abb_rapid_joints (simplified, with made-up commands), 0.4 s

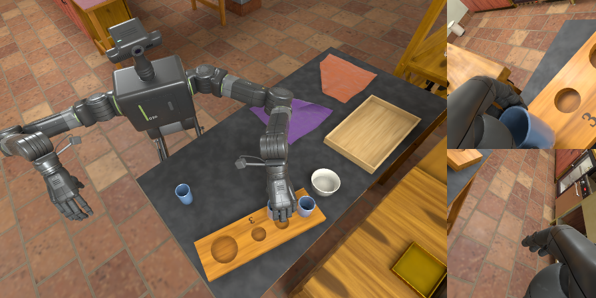R joints 116 75 -78 121 -91 81 -147, 439 -295 177, 0 0 -100, 97 25 0, 96, tips 15 -12 123, 21 106 124, 4 106 125, -13 107 122, -28 104 102. L joints 94 47 -65 81 69 -77 23, 641 295 120, 0 0 -100, -99 12 0, 45, tips 15 -15 124, 21 -75 125, 4 -76 126, -12 -69 122, -28 -70 109. Torso joints 196. Base. Camera 911 131 892, -58 8 -81, 27 96 -10
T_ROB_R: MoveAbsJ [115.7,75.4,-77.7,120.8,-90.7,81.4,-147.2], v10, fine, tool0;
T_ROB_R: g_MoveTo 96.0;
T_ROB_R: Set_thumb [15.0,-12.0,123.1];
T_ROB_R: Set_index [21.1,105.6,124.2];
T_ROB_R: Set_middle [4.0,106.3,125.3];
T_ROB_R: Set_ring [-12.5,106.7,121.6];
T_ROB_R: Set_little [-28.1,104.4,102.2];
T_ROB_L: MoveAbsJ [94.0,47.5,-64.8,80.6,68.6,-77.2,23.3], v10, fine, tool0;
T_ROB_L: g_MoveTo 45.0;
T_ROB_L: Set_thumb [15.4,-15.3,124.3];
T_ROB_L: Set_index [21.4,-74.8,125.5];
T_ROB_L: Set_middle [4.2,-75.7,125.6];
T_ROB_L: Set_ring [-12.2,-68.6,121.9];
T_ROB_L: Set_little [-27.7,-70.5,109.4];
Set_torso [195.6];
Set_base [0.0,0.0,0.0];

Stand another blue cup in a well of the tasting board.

T_ROB_L: MoveAbsJ [92.1,46.1,-64.3,72.8,69.9,-73.0,14.3], v100, fine, tool0;
T_ROB_L: g_MoveTo 29.9;
T_ROB_L: Set_thumb [15.5,-30.5,122.2];
T_ROB_L: Set_index [20.8,-68.7,124.6];
T_ROB_L: Set_middle [4.2,-68.5,123.8];
T_ROB_L: Set_ring [-12.2,-68.1,121.8];
T_ROB_L: Set_little [-27.7,-70.3,109.4];
